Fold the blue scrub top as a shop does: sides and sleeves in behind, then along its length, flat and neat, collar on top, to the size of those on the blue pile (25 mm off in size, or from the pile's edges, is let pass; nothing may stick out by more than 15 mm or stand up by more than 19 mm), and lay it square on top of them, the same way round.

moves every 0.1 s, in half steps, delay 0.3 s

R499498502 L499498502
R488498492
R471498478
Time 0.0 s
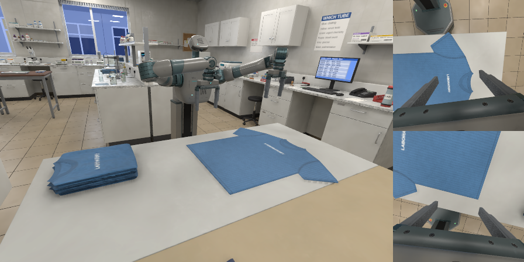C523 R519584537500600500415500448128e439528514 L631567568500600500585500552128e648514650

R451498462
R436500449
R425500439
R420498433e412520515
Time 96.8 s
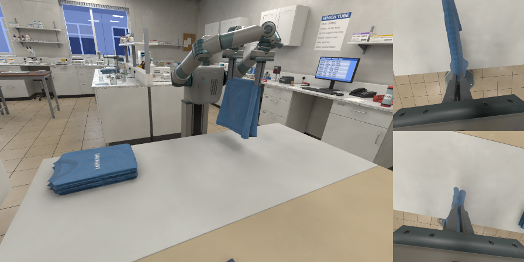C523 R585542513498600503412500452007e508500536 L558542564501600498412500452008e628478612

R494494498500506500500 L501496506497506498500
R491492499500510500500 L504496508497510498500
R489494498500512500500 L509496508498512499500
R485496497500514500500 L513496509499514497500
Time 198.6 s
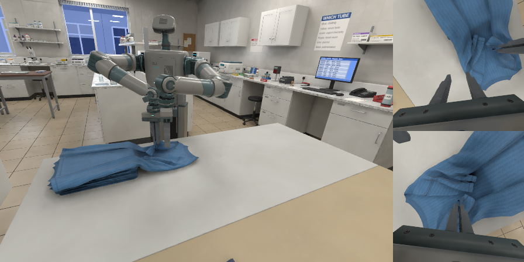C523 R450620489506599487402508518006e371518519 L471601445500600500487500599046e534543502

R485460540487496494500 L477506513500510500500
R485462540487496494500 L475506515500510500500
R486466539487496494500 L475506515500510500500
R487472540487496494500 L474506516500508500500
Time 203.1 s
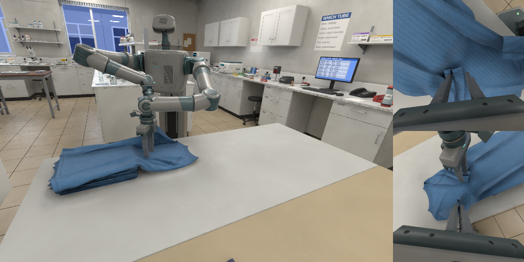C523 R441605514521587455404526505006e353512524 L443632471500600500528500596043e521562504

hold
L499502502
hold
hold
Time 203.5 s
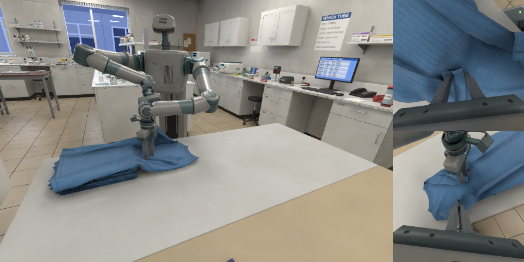C523 R441605514521587455404526505006e353512524 L443637471500600500528500596043e521564505

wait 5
L501490503499502502500
L501484503
L501482503
L501484506
L502488511
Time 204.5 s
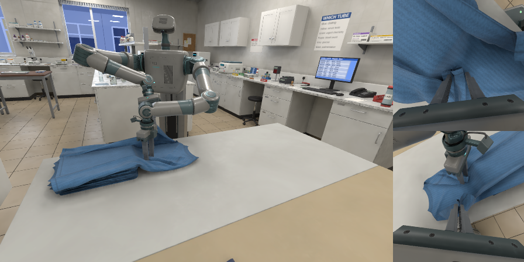C523 R441605514521587455404526505006e353512524 L443636471500600500529500596043e521563505

L504492515
L504498515
L502504511
L502510508
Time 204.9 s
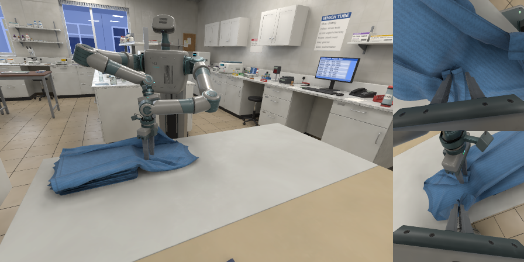C523 R441605514521587455404526505006e353512524 L444634472499600500529500596043e523563505

L501514506
L501512503
hold
hold
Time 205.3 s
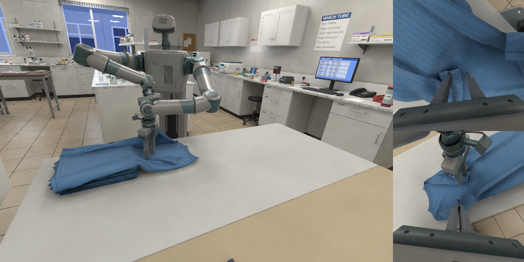C523 R441605514521587455404526505006e353512524 L444635473499600500529500596043e523563505

hold
L499500502498500499497
L497500501498500499496
L497502498499500497497
L497500498501498498500
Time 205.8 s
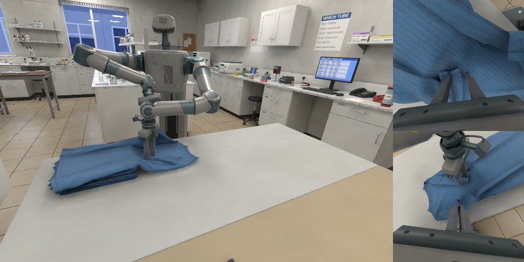C523 R441605514521587455404526505006e353512524 L444637473499600500529500596043e523564506

L497500498501498498497
hold
L499498502500500500497
hold
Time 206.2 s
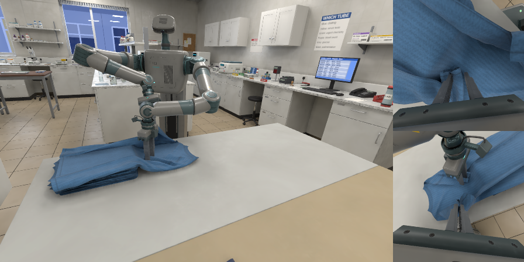C523 R441605514521587455404526505006e353512524 L444637473500600500529500596033e522564505

L501498503500500500497
hold
L501498503500500500497
hold
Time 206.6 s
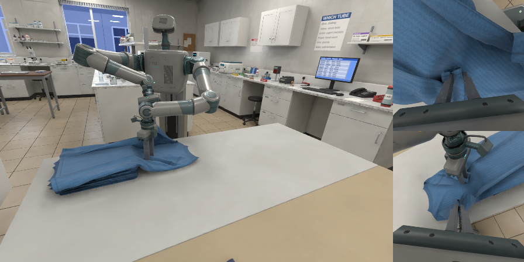C523 R441605514521587455404526505006e353512524 L443637472500600500528500596027e521564505

L499498502500500500497
hold
L499498502500500500497
hold
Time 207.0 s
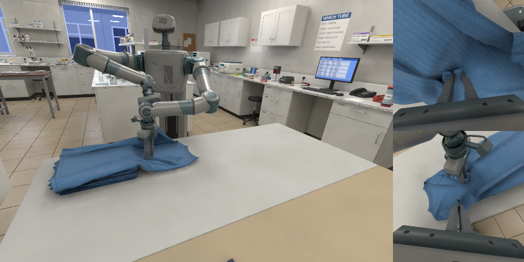C523 R441605514521587455404526505006e353512524 L444637473500600500528500596021e522564505

L501498503500500500497
hold
L501498503500500500497
hold
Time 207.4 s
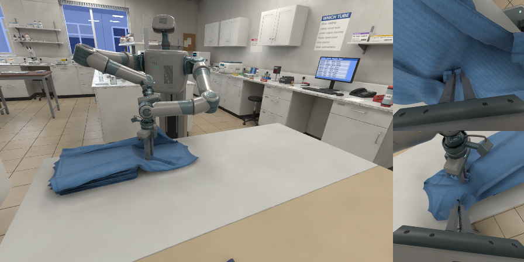C523 R441605514521587455404526505006e353512524 L443637472500600500528500596015e521564505

L499498502500500500497
hold
L499498502500500500497
hold
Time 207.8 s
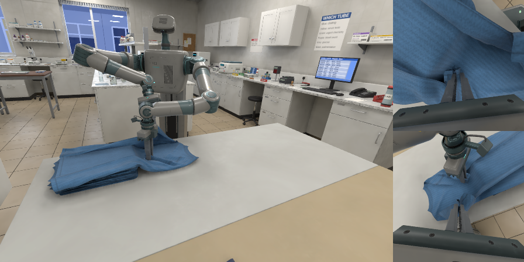C523 R441605514521587455404526505006e353512524 L444637473500600500528500596010e522564505

L501498503497500501497
hold
hold
L501500503500500500500
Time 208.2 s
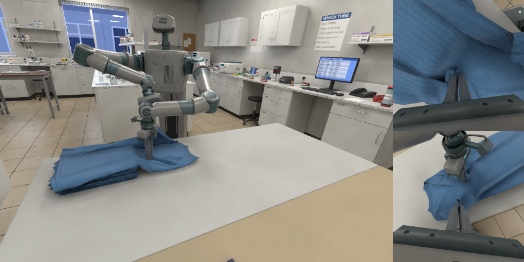C523 R441605514521587455404526505006e353512524 L443637472500600500528500596004e521564505

hold
L499500502500500500508
L499498502
L499498502500500500508
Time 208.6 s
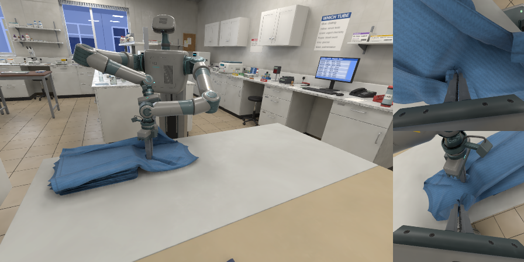C523 R441605514521587455404526505006e353512524 L444637473500600499528501596004e522564505

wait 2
L501488503503502499500
L502476504506504499500
L503466507509504497500
R499498504 L505462511512506496500
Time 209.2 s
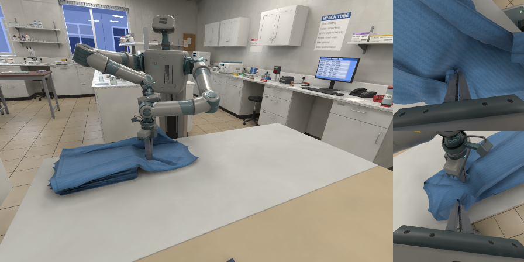C523 R441605514521587455404526505006e353512524 L443637473500600500529500596004e522564505

L507462514513508495500
L509466518516512494500
L514470526520514492500
L517476531524516490500
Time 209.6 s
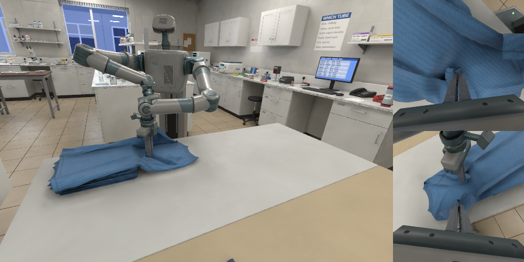C523 R441605514521587455404526505006e353512524 L444632474502600506532494595004e521561504

L520482535524518490500
L519486537524520490500
L517494536525518488500
L516500533525516488500e465484491
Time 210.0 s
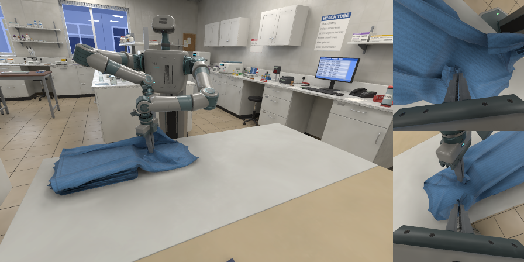C523 R441605515521587455404526505006e353512524 L447628478508598517539481590004e518558503

L516506530523514487500e460476487
L514510526521514487500e465468488
L511510522517512490500e463478490
L509510518516510491500e470482494
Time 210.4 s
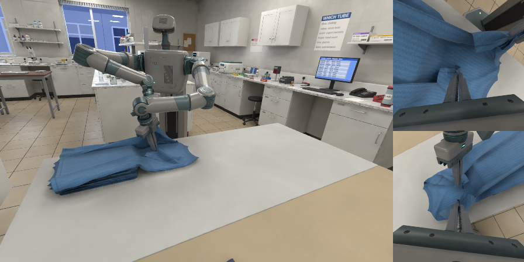C523 R441605515521587455404526505006e353512524 L450628483517594529546466582004e514556502

L507506512
hold
hold
hold
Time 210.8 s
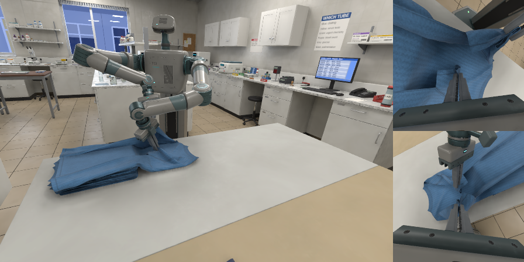C523 R441605515521587455404526505006e353512524 L451629486523590537548457576004e510553500

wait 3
L500500500
hold
hold
L501498503
hold
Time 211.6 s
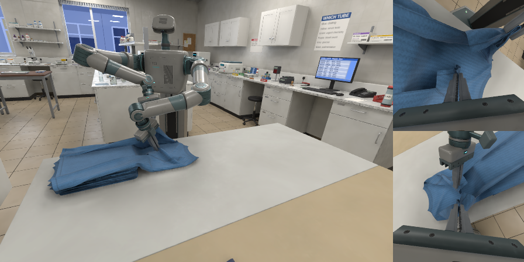C523 R441605515521587455404526505006e353512524 L451630486524590537548456576004e509553500

hold
L497504501
L496512499
L493518496
L492520494
L490520493496500502500
L490520490493500503500
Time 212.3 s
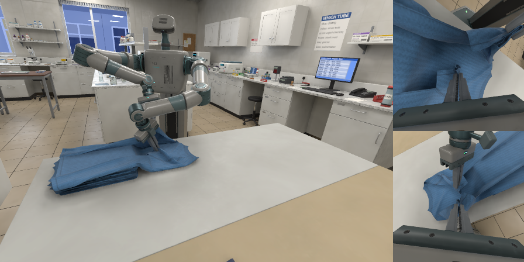C523 R441605515521587455404526505006e353512524 L451631485524590537548456576004e508553500

L491516489491500506500
L491514489491500506500
L492512490491500506500
L492508490491500506500
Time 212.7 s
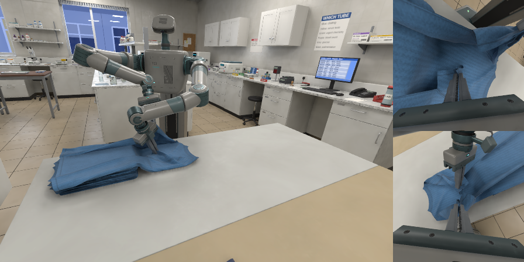C523 R441605515521587455404526505006e353512524 L449635484523591536549458576004e507555501

L492506490491500506500
L494502491492500504500
hold
hold
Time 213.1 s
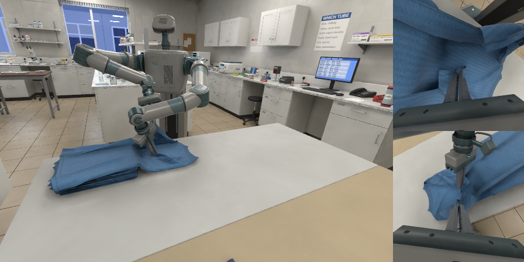C523 R441605515521587455404526505006e353512524 L448637482520593531550463578004e508555501

hold
hold
hold
L499498502500500500531
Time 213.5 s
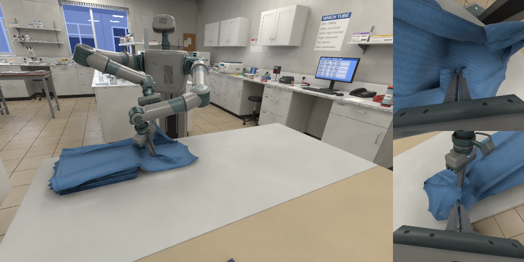C523 R441605515521587455404526505006e353512524 L447637481518594529550466579004e508555501

hold
hold
hold
L501500503
hold
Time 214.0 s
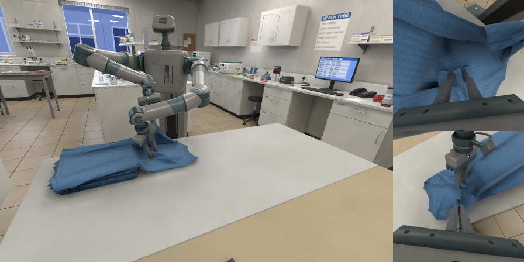C523 R441605515521587455404526505006e353512524 L447637481518594529550466579035e508555501

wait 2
L499498502
L500498500
hold
L498496499
L497494498497500501500
L495484494493500503500
L492474490489498505500
L493460486488496507500
L494452484487494508500
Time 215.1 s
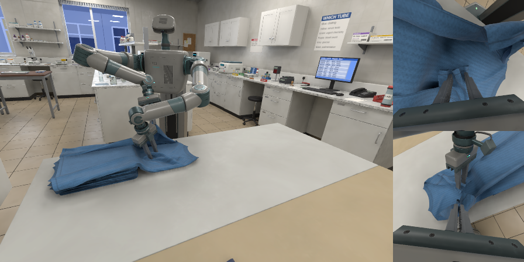C523 R441605515521587455404526505006e353512524 L447637480518594528551466579035e508555501

L498448484486490507500
L504448483486482507500
L510450482484474506500
L515452481484470506500
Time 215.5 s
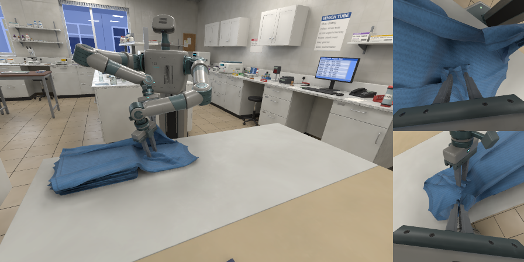C523 R441605515521587455404526505006e353512524 L446631478514596522550474583035e512551500

L517452478484470506500
L520452475485470504500
L522454474487472505500
L524456472487472505500
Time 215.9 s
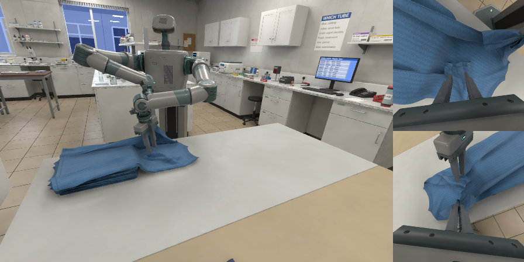C523 R441605515521587455404526505006e353512524 L447623474508599515539483591035e520547500

L526456472487474505500
L527458475488474504500
L529460476488476504500
L527464478491480503500
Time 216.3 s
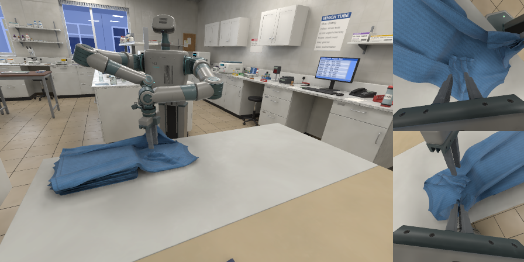C523 R441605515521587455404526505006e353512524 L451616470503600508524492597035e527543500

L521472483492484502500
L512482489
L504492498497496501500
L502496501
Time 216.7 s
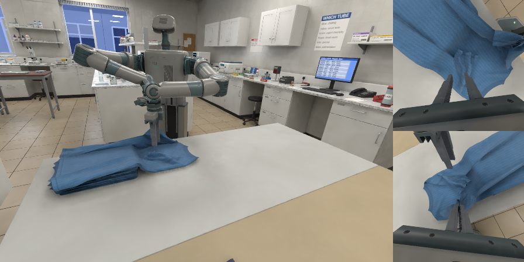C523 R441605515521587455404526505006e353512524 L455610466501600502512498599035e531540501

hold
hold
L495500511500504500496
L491504520500510500500
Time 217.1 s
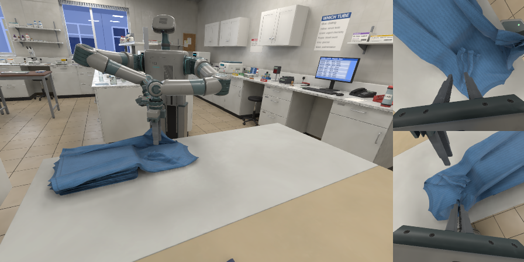C523 R441605515521587455404526505006e353512524 L457608464500600500508500600035e533539502

L489510531500514500500
L486514539500518500500
L484518545500522500500
L482520548500524500500
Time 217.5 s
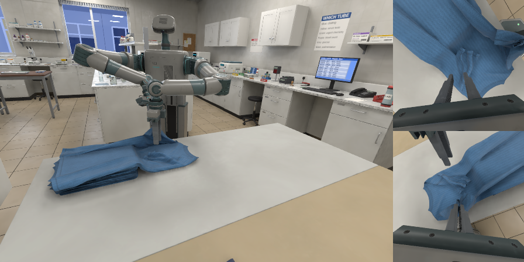C523 R441605515521587455404526505006e353512524 L456609466500600500511500599031e533540502

L481526553500526500500
L483530554500528500500
L483534554500528500500
L484534552500528500500
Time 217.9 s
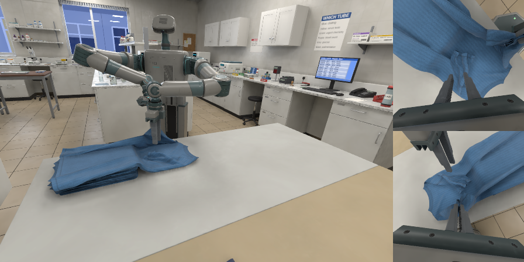C523 R441605515521587455404526505006e353512524 L454612473500600500523500597031e533542502

L485536550500526500500
L486538549500524500500
L490540544500522500500
L490538539500520500500
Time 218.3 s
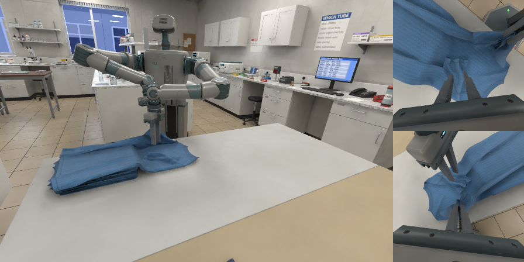C523 R441605515521587455404526505006e353512524 L451618481500600500538500592031e533546502

L492534533500518500500
L494528527500514500500
L496518519
L498508511500504500500
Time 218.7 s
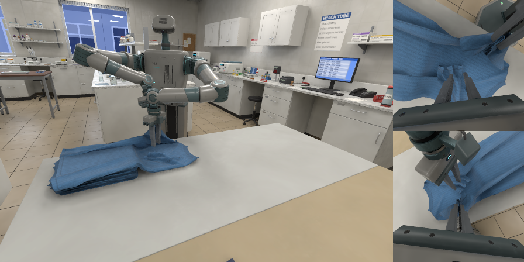C523 R441605515521587455404526505006e353512524 L449624487500600499549500587031e532550503

hold
hold
hold
L500504500500500500503
